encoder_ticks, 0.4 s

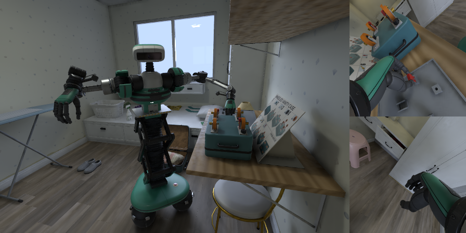R joints 132 98 -107 115 -114 86 -131, 423 -490 1116, 1 1 -100, 82 -57 0, 42, tips 15 18 125, 21 75 125, 4 76 125, -12 76 122, -28 78 109. L joints 92 112 -103 104 122 -55 -67, 323 490 923, 0 0 -100, -72 70 0, 6, tips 15 -31 124, 15 -60 125, 7 -44 68, -10 -40 60, -21 -40 54. Torso joints 289. Base. Camera 1269 -364 1336, -87 38 -30, 42 91 -4
3545,3167,836,3361,745,3028,561,42,15,18,125,21,75,125,4,76,125,-12,76,122,-28,78,109,3099,3324,871,3234,3435,1418,1284,6,15,-31,124,15,-60,125,7,-44,68,-10,-40,60,-21,-40,54,289,0,0,2048

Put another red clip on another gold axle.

3545,3166,835,3360,745,3028,560,42,15,19,124,21,75,125,4,76,125,-12,76,122,-28,78,109,3100,3330,926,3249,3425,1375,1326,0,18,-58,114,21,-35,115,7,-44,64,-10,-41,57,-21,-41,51,289,0,0,2048
